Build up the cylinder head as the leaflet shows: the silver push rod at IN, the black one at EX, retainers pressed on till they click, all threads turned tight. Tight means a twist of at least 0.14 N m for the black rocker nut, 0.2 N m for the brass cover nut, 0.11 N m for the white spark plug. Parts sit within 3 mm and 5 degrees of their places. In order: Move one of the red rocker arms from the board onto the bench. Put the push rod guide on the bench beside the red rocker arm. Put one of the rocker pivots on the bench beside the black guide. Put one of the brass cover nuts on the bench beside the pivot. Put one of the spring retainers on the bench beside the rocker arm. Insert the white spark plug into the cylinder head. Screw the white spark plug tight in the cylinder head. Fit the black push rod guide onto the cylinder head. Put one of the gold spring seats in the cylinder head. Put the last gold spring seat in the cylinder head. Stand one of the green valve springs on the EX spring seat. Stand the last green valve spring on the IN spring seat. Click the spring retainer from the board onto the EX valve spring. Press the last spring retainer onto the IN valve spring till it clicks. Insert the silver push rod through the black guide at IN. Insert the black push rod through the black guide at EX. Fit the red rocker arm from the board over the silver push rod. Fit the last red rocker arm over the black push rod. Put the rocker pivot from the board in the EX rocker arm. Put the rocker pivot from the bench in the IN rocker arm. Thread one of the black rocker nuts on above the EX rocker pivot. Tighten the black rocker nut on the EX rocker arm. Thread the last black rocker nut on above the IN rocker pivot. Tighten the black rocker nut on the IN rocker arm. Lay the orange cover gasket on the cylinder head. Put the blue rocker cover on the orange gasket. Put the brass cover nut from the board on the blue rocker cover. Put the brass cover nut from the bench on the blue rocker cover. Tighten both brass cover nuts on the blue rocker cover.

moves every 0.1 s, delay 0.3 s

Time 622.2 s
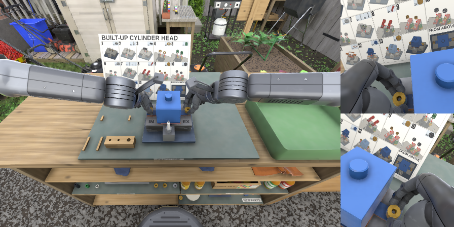C548 R516599347467594501500499600018t514529624i524561626m506562625r490543556l478542551e605542301 L478599347533594509524501403018t515472624i524440626m506437625r490457556l478459551e395533300 E500545

R498502499500531500500 L499504504499531500500
R498502500500529500500e469491515 L499503504500528500500
R498503500500527499500 L499503505500527500500
R498502500500524499500t502512497i498491497m500495498 L499503504499525500500t500487497i498509497m500504499e487518494
R498502501499514500500t501504499i499497499m500498499 L499503504499515500500t500496499i499503499m500501500e489509493
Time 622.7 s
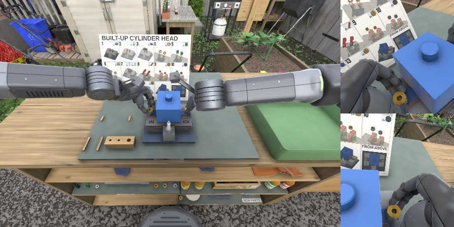C547 R517600346471594519556500583018t513529624i524561626m506562625r490543556l478542551e590541310 L478599347532594488466500406017t515471624i524440626m506437625r490457556l478459551e390533296 E500545

R499503501499503500500t500499500i500501500m500501500 L499503503500503500500t500501500i500499500m500499500e491494490
R500502501499489500500t500499500i500502500m500501500 L498503502500488501500t500501500i500499500m500498500e494480488
R500502502499478500500t500499500i500502500m500502500 L498503501499478501500t500501500i500498500m500498500e491481486
R500502503500472500500t500498500i500502500m500503500 L499503499499473500500t500502500i500498500m500497500e490493488
R500502504500468500500t500497500i500502500m500503500 L499502500499469500500e488510492
